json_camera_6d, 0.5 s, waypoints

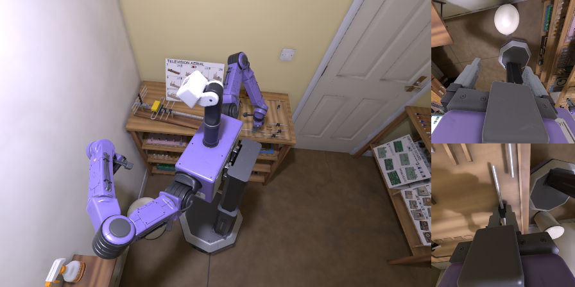R 271 -96 1529, -6 55 83, -7 83 -56, 15. L -432 141 972, -5 55 83, 41 -75 52, 94. Base. Camera 1233, 6 -55 -83
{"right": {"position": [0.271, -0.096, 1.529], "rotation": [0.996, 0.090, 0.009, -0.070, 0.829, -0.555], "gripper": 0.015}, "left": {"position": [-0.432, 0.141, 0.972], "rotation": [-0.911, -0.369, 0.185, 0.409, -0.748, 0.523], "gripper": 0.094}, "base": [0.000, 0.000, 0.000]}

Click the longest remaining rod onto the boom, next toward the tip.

{"right": {"position": [0.255, -0.142, 1.492], "rotation": [0.998, 0.047, 0.036, -0.019, 0.833, -0.553], "gripper": 0.000}, "left": {"position": [-0.432, 0.142, 0.972], "rotation": [-0.911, -0.368, 0.185, 0.409, -0.748, 0.523], "gripper": 0.094}, "base": [0.000, 0.000, 0.000]}
